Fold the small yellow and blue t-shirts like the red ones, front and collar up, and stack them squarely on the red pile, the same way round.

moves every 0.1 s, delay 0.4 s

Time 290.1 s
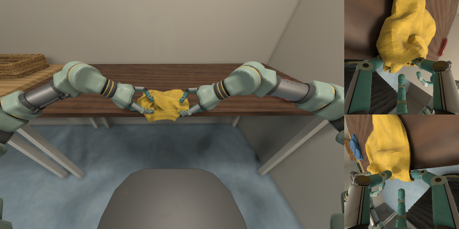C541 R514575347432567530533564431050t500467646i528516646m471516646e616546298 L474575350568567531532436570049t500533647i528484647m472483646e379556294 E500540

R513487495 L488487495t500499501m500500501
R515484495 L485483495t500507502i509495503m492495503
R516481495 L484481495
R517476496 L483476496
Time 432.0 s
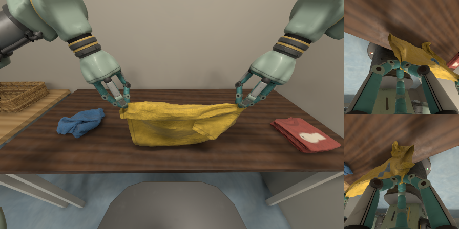C541 R556552324469595501547516413001t500491645i508505647m493504646e623517278 L462552324531595500548484586002t500506647i508493647m494492645e387525295 E500540

R500482461500500504500 L499482461500500496500
R500489460 L499490460
R500498461500500502500 L499499460500501498500
R500509466 L499509466
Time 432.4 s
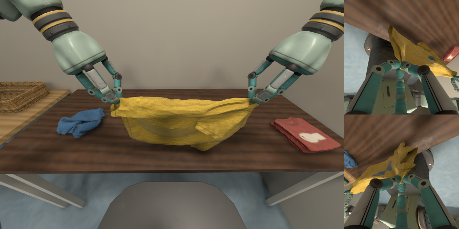C541 R556541313463593500546519413001t500491645i508505647m494504645e627516270 L462541313537593500546481587002t500506647i508493647m494492645e384521289 E500540

R500516475 L500515475
R500517484 L500517485
R499514491e505506494 L500514491
R499508495 L499508496
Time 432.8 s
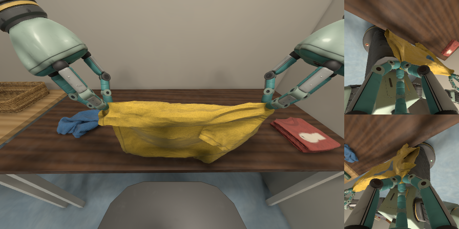C540 R556538300460592501545521413001t500491645i508505647m494504645e631519264 L462538300540592500546479586002t500506647i508493647m494492645e380522286 E500540

L499503497
hold
R500499499
hold
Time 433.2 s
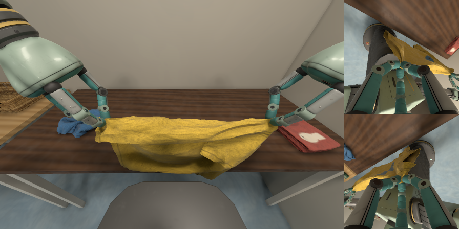C540 R556544294459591500545520413001t500491645i508505647m494504645e633522261 L462544294540592500546480586002t500506647i508493647m494492645e378525286 E500540

hold
hold
hold
hold
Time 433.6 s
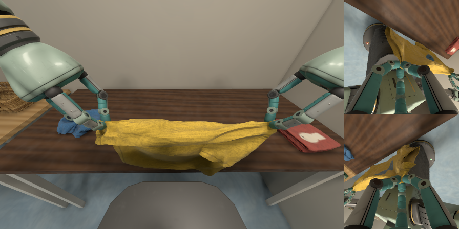C540 R556545294460591500546520413001t500491645i508505647m494504645e634522261 L462544294540592500546480586002t500506647i508493647m494492645e378525286 E500540

hold
hold
hold
hold
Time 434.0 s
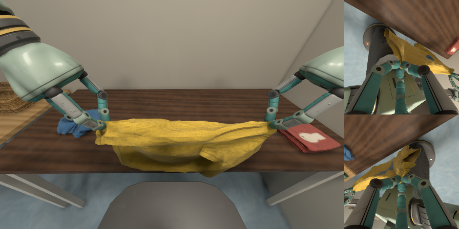C540 R556545294460591500546520413001t500491645i508505647m494504645e634522261 L462544294540592500546480586002t500506647i508493647m494492645e378525286 E500540

hold
hold
hold
hold
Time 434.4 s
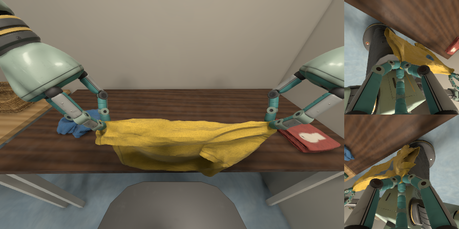C540 R556545294460591500546520413001t500491645i508505647m494504645e634522261 L462544294540592500546480586002t500506647i508493647m494492645e378525286 E500540

hold
hold
hold
hold
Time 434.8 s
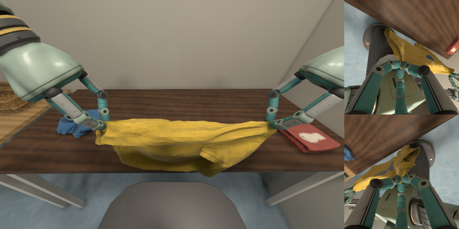C540 R556545294460591500546520413001t500491645i508505647m494504645e634522261 L462544294540592500546480586002t500506647i508493647m494492645e378525286 E500540

hold
hold
hold
R500506499 L500507499
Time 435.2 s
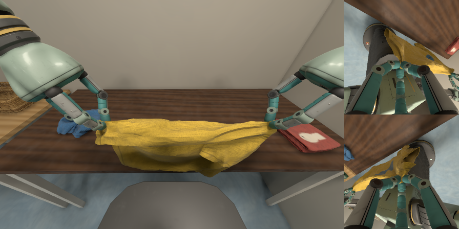C540 R556545294460591500546520413001t500491645i508505647m494504645e634522261 L462544294540592500546480586002t500506647i508493647m494492645e378525286 E500540

R500515499 L500515499e494508498
R500526500 L500527500
R500534500 L499534500
R499541501 L499542501
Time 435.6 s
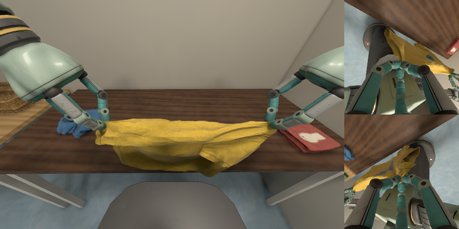C540 R556545294460591500546520413001t500491645i508505647m494504645e634522261 L462545294540592500546480586002t500506647i508493647m494492645e378525286 E500540

R499546502 L499546502
R499548503 L500548503
R500548504 L500548504
R500547506 L500547505
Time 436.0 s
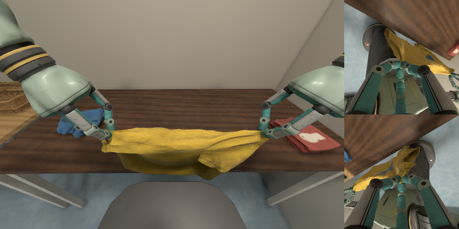C540 R556556295460591500546520413001t500491645i508505647m494504645e636528261 L462556295540592500546480586002t500506647i508493647m494492645e375531285 E500540

R500547508 L499547508
R500545513501500500500e502516505 L499545513501499500500
R500543519502500500500e500513508 L499543519
R500538526e497509513 L499539526502499500500
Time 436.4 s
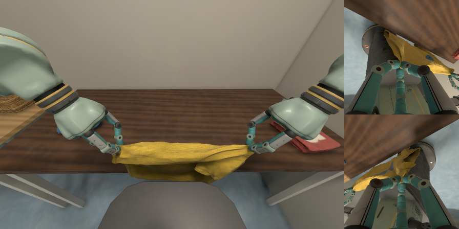C540 R556573296460591500546520413001t500491645i508505647m494504645e638536261 L462573297540592500546480586002t500506647i508493647m494492645e373541285 E500540

R500535531502501500500e494508518 L499536531
R500531536e492506522 L500531536502500500500
R500527539502501500500e490505524 L500527539502500500500
R500521543503500500500e488503526 L500521542503500500500
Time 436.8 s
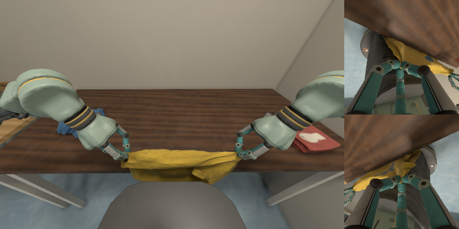C540 R556589303459591501546521414001t500491645i508505647m494504645e638541264 L462588303540591501546479587002t500506647i508493647m494492645e372550286 E500540

R500516545504501500500e487501526 L499516544504499500500
R500510546505501499500 L499511546505499500500
R500507546506501499500 L500508547506499501500
R500505547506501499500 L500506547506498501500
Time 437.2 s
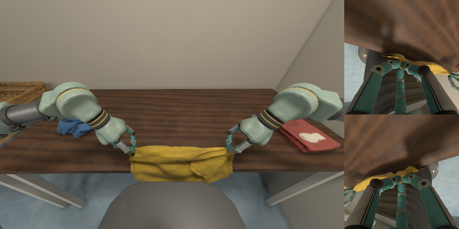C540 R556599316459591502545522414001t500491645i508505647m494504645e635542271 L462599316540591502546478586002t500506647i508493647m494492645e374555289 E500540

R500504548506502499500 L500504548506498501500
R500503548506502499500 L500503548506498501500
R499502548506501499500 L500502548506499501500
R499501548506501499500 L500501547506499501500
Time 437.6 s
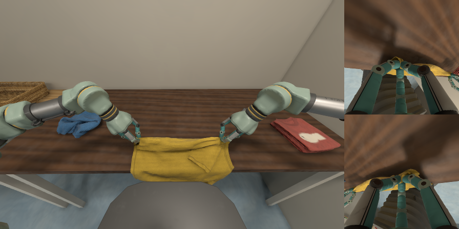C541 R556603333460591508545527415001t500491645i508505647m494504645e631543279 L462603333540591508545473585002t500506647i508493647m494492645e378557293 E500540

R499501548506501499500 L500501547506499501500
R500501547506502499500 L499500548506499501500
R500500547507502499500 L500500548507499501500
R500499547509502498500e479501521 L500499548509498502500
